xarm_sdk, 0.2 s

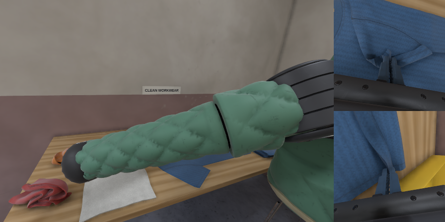R 818 -316 28, 64 0 -77, 77 0 64, 4. L 692 185 30, 61 0 -79, 0 -100 0, 4. Base. Camera -65 594 531, 87 -41 -28, -40 -91 7
right.set_servo_cartesian([817.9, -315.8, 27.7, 140.2, -0.1, 90.0])
right.set_gripper_position(29)
left.set_servo_cartesian([691.5, 185.2, 30.4, -179.9, -37.8, -0.2])
left.set_gripper_position(33)
base.move(0.0, 0.0, 0.0)

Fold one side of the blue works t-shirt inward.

right.set_servo_cartesian([817.4, -315.9, 27.2, 140.1, -0.1, 89.9])
right.set_gripper_position(0)
left.set_servo_cartesian([689.9, 185.5, 28.4, -179.9, -37.9, -0.2])
left.set_gripper_position(50)
